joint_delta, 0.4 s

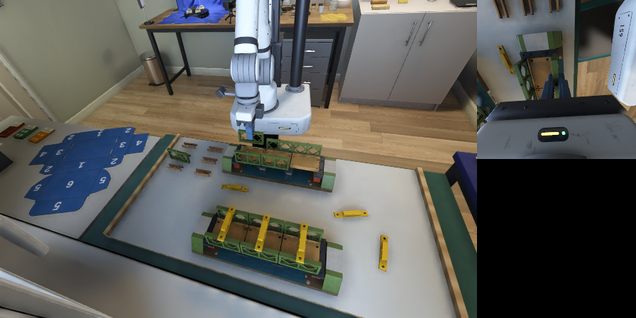R joints -1 0 141 0 39 98, 361 4 122, 0 0 -100, -99 13 0, 9. Torso joints 378. Camera 926 112 599, -67 -19 -72, -18 98 -10

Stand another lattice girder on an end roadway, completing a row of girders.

R484522506500472516491
